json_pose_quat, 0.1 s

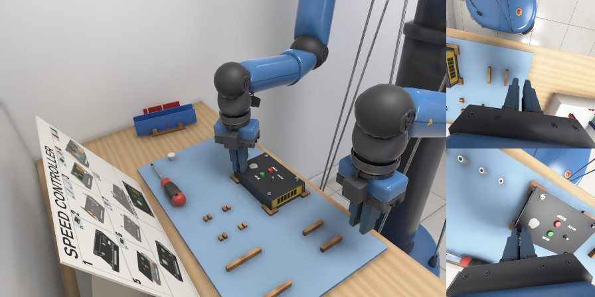R 445 -100 57, 0 0 -100, -61 80 0, 8. L 391 213 96, 0 0 -100, 1 100 0, 12. Camera 774 460 566, -37 -73 -57, -85 52 -10
{"right": {"position": [0.445, -0.100, 0.057], "rotation": [0.001, 0.320, -0.948, 0.000], "gripper": 0.008}, "left": {"position": [0.391, 0.213, 0.096], "rotation": [0.000, 0.003, 1.000, 0.001], "gripper": 0.012}}

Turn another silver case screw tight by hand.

{"right": {"position": [0.446, -0.100, 0.056], "rotation": [0.001, 0.085, -0.996, 0.000], "gripper": 0.005}, "left": {"position": [0.391, 0.213, 0.095]}}
